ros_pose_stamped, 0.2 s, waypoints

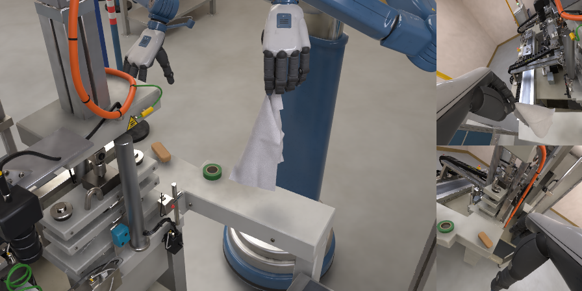R 664 -179 200, -1 10 -100, 100 0 -1, 136, tips 21 -14 176, 30 147 177, 6 148 178, -18 148 173, -40 146 147. L 723 301 425, 3 3 -100, -84 -54 -4, 0, tips 22 -62 174, 29 -79 178, 6 -75 177, -18 -72 173, -40 -75 155. Camera 1651 828 1087, -62 -47 -63, -60 80 -1
right_pose: {position: {x: 0.6639, y: -0.1794, z: 0.2003}, orientation: {x: -0.705, y: -0.708, z: -0.031, w: 0.039}}
right_gripper: {position: 0.1363}
right_thumb: {thumb_x: 0.0213, thumb_y: -0.0138, thumb_z: 0.1756}
right_index: {index_x: 0.0299, index_y: 0.1465, index_z: 0.1774}
right_middle: {middle_x: 0.0056, middle_y: 0.1476, middle_z: 0.1779}
right_ring: {ring_x: -0.0178, ring_y: 0.1479, ring_z: 0.1727}
right_little: {little_x: -0.0399, little_y: 0.1458, little_z: 0.1466}
left_pose: {position: {x: 0.7229, y: 0.3009, z: 0.4248}, orientation: {x: -0.878, y: 0.479, z: -0.005, w: 0.018}}
left_gripper: {position: 0.0000}
left_thumb: {thumb_x: 0.0216, thumb_y: -0.0619, thumb_z: 0.1745}
left_index: {index_x: 0.0293, index_y: -0.0795, index_z: 0.1783}
left_middle: {middle_x: 0.0057, middle_y: -0.0755, middle_z: 0.1771}
left_ring: {ring_x: -0.0176, ring_y: -0.0721, ring_z: 0.1726}
left_little: {little_x: -0.0395, little_y: -0.0749, little_z: 0.1550}

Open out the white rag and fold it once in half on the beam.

right_pose: {position: {x: 0.6681, y: -0.0962, z: 0.2119}, orientation: {x: -0.686, y: -0.702, z: -0.130, w: 0.144}}
right_gripper: {position: 0.1090}
right_thumb: {thumb_x: 0.0215, thumb_y: 0.0028, thumb_z: 0.1766}
right_index: {index_x: 0.0298, index_y: 0.1304, index_z: 0.1783}
right_middle: {middle_x: 0.0057, middle_y: 0.1302, middle_z: 0.1779}
right_ring: {ring_x: -0.0178, ring_y: 0.1305, ring_z: 0.1727}
right_little: {little_x: -0.0394, little_y: 0.1330, little_z: 0.1531}
left_pose: {position: {x: 0.7268, y: 0.3022, z: 0.4251}, orientation: {x: -0.825, y: 0.565, z: -0.008, w: 0.012}}
left_thumb: {thumb_x: 0.0248, thumb_y: -0.0883, thumb_z: 0.1623}
left_index: {index_x: 0.0285, index_y: -0.0605, index_z: 0.1711}
left_middle: {middle_x: 0.0064, middle_y: -0.0675, middle_z: 0.1732}
left_ring: {ring_x: -0.0176, ring_y: -0.0730, ring_z: 0.1726}
left_little: {little_x: -0.0394, little_y: -0.0753, little_z: 0.1550}
